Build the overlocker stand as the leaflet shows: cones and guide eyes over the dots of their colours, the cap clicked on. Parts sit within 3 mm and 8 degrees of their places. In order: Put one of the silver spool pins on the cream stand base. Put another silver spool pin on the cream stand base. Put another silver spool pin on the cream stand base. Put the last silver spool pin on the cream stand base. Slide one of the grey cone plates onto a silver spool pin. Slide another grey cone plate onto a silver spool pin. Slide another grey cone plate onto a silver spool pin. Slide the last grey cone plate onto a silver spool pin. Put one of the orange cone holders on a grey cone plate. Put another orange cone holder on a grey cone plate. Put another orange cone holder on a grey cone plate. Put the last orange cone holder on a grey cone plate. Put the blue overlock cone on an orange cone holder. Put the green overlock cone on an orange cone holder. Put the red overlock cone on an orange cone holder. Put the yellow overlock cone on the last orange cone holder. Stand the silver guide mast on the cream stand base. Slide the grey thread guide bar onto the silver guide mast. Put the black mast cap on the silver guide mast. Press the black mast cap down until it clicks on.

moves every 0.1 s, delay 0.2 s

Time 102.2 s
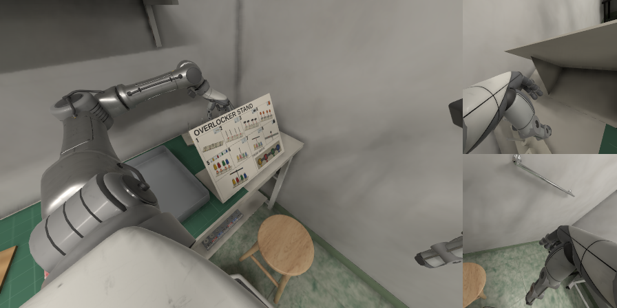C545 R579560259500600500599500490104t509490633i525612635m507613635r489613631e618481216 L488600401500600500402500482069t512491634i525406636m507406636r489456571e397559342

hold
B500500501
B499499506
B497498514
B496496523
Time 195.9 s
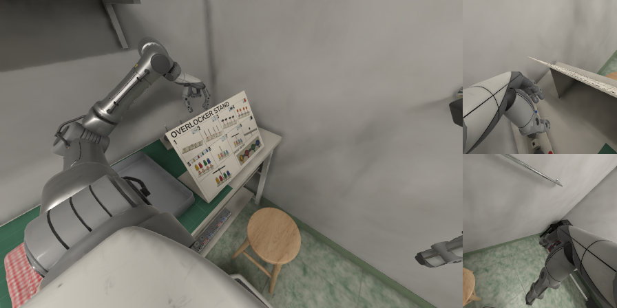C545 R579560259500600500599500490104t509490633i525612635m507613635r489613631e618481215 L466581398500600500417500444047t513481634i526418636m507418635r489456571e391577333

hold
B500500501
B499499505
B498498512
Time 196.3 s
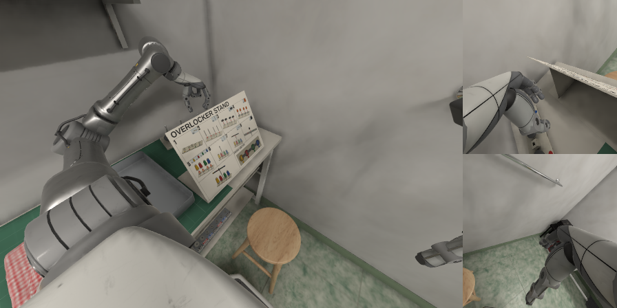C545 R579560259500600500599500490104t509490633i525612635m507613635r489613631e618481215 L466581398500600500417500444047t513481634i526418636m507418635r489456571e391576333

B497497520
B496496527
B495494534
B494493541
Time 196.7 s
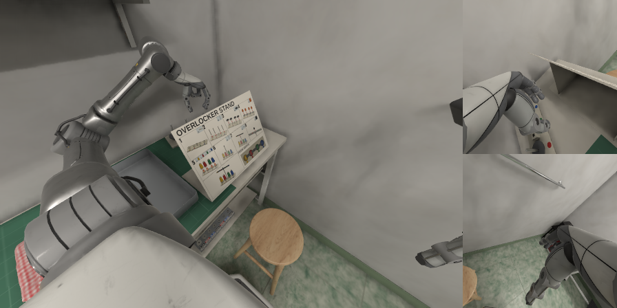C545 R579560259500600500599500490104t509490633i525612635m507613635r489613631e618481215 L466581398500600500417500444047t513481634i526418636m507418635r489456571e391576333

B493492547
B493491553
B492489559
B491488565
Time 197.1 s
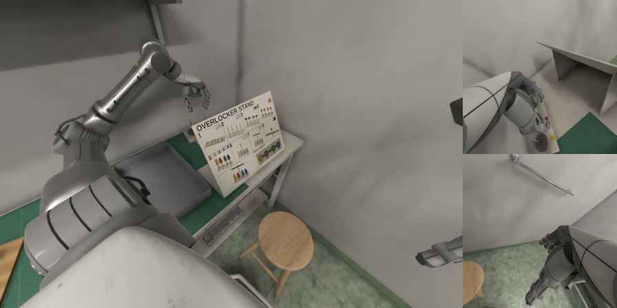C545 R579560259500600500599500490104t509490633i525612635m507613635r489613631e618481215 L466581398500600500417500444047t513481634i526418636m507418635r489456571e391576333

B490488570
B490487574
B489486578
B488486581
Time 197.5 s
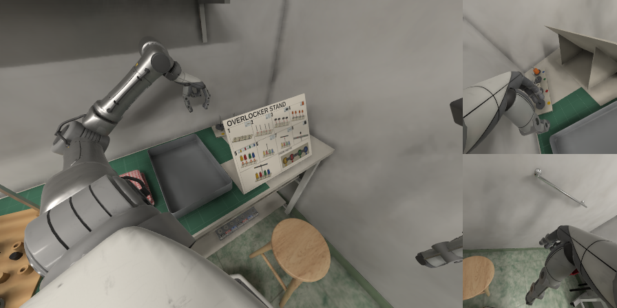C545 R579560259500600500599500490104t509490633i525612635m507613635r489613631e618481215 L466581398500600500417500444047t513481634i526418636m507418635r489456571e391576333

B488486583
B489485585
B488484587
B488484588
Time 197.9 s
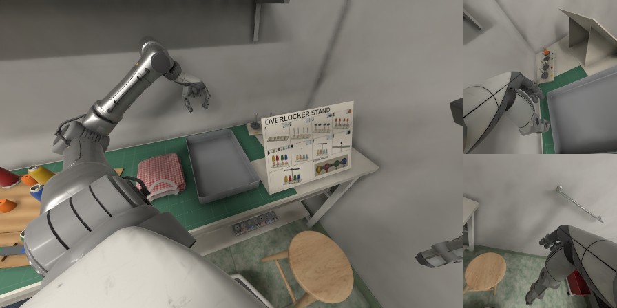C545 R579560259500600500599500490104t509490633i525612635m507613635r489613631e619481215 L466581398500600500417500444047t513481634i526418636m507418635r489456571e391576333

B488485588
B488485587
B488485586
B488485585
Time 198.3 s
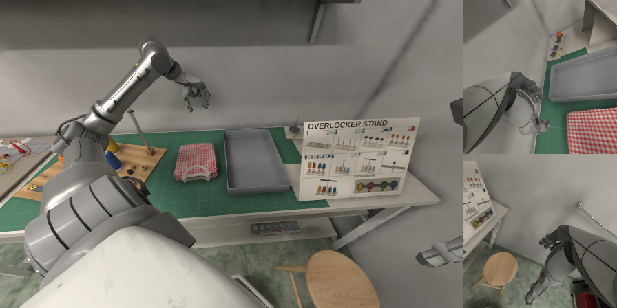C545 R579560259500600500599500490104t509490633i525612635m507613635r489613631e618481215 L466581398500600500417500444047t513481634i526418636m507418635r489456571e391576333

B489485582
B489486579
B490487575
B490488571
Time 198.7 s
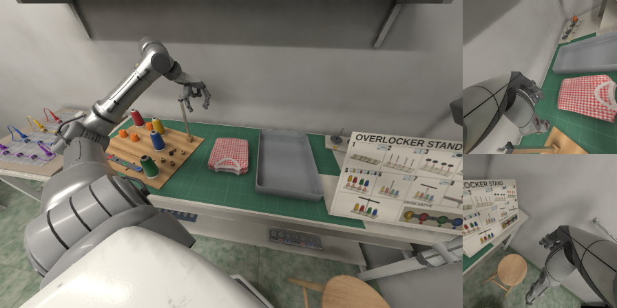C545 R580560259500600500599500490104t509490633i525612635m507613635r489613631e618481215 L466581398500600500417500444047t513481634i526418636m507418635r489456571e391576333

B491488567
B491489561
B492490556
B493491549
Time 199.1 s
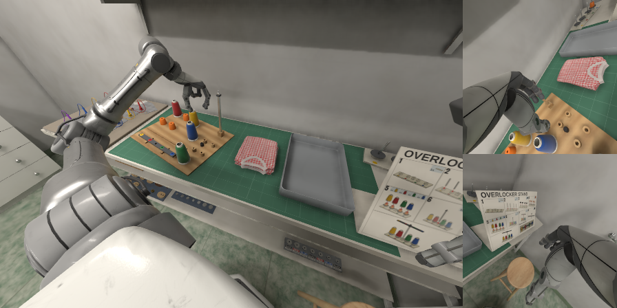C545 R580560259500600500599500490104t509490633i525612635m507613635r489613631e619481215 L466581398500600500417500444047t513481634i526418636m507418635r489456571e391576333

B494493543
B495494536
B496495530
B497496522
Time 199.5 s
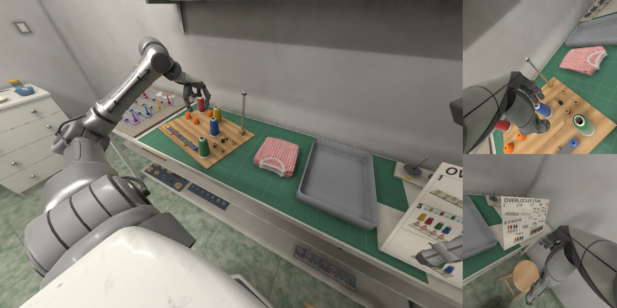C545 R579560259500600500599500490104t509490633i525612635m507613635r489613631e618481216 L466581398500600500417500444047t513481634i526418636m507418635r489456571e391576333

B498498515
hold
hold
hold
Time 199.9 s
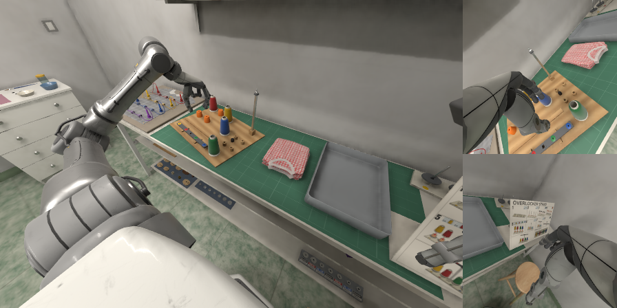C545 R579560259500600500599500490104t509490633i525612635m507613635r489613631e618481216 L466581398500600500417500444047t513481634i526418636m507418635r489456571e391576333

hold
hold
L500494502
L499492508
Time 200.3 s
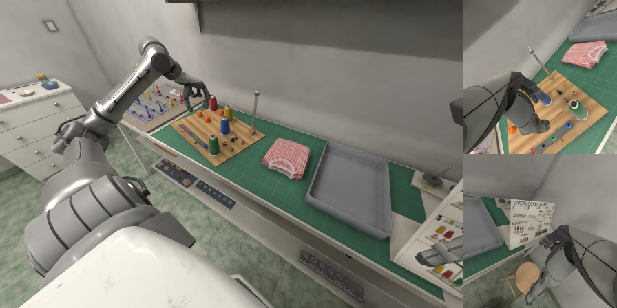C545 R579560259500600500599500490104t509490633i525612635m507613635r489613631e618481215 L466581398500600500417500444047t513481634i526418636m507418635r489456571e391576333

L499498517500499500500
L499507525500497500500
L498516534501496500500
L497522540501495500500
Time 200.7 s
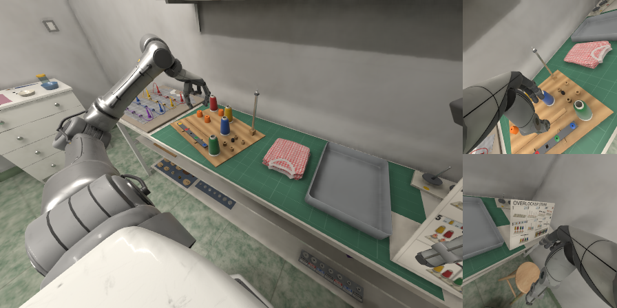C545 R579560259500600500599500490104t509490633i525612635m507613635r489613631e618481216 L465581405500600499418499442047t513481634i526418636m507418635r489456571e393574336

L498525543501495500500
L498525544501495500500
L498525543501495500500
L498525543502495500500
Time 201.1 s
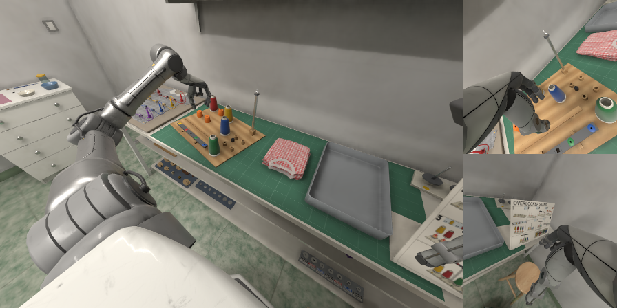C545 R579560259500600500599500490104t509490633i525612635m507613635r489613631e618481215 L464591423500600499422499437047t513481634i526418636m507418635r489456571e401575342

L498526543502495500500
L498527543502495500500
L498529542501495500500
L498530540501495501500
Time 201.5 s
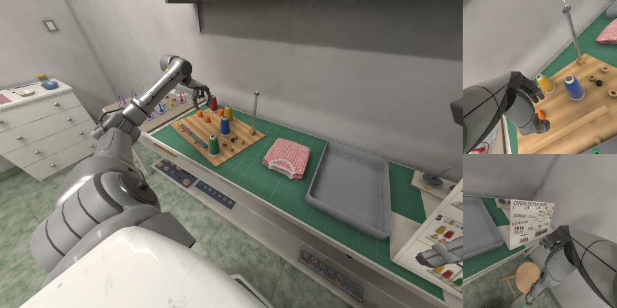C545 R579560259500600500599500490104t509490633i525612635m507613635r489613631e618481215 L463603441501600499427500432047t513481634i526418636m507418635r489456571e412578349

L498531537502496501500
L499531531502497501500
L499529519
L500523509
